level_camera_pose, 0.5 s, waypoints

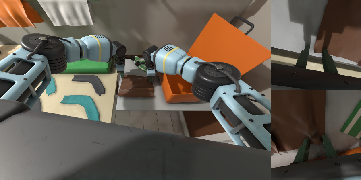R 111 512 430, 13 99 1, 3 -2 100, 33. L -96 512 471, 0 100 0, 2 0 -100, 32. Base. Head 9 57. Camera 1308, 0 84 54, 100 0 0
R528628357513599501503498600033 L476628368500600500502500400032 B500500500 E500500

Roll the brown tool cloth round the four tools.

R528628357513599502502498600030
